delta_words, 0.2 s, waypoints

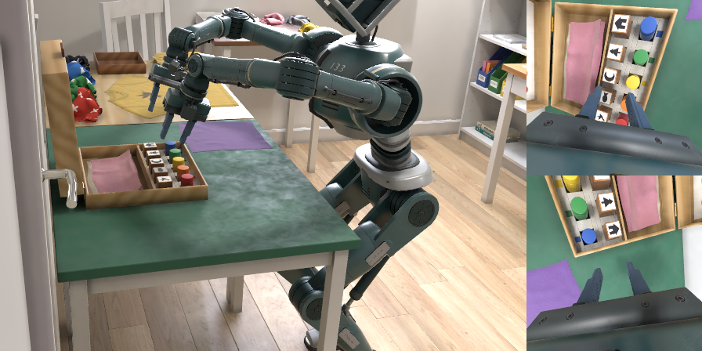R -257 640 1850, -26 93 -26, -91 -33 -27, 43. L -195 640 1648, -36 93 7, 90 32 28, 43. Base. Camera 1525, 2 41 91, 100 -6 0

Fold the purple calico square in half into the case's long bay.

R right 22 down 2 away 39 tipaway 1 tipright 3 open 3 L right 23 down 2 away 39 tipaway 1 tipright 3 open 3
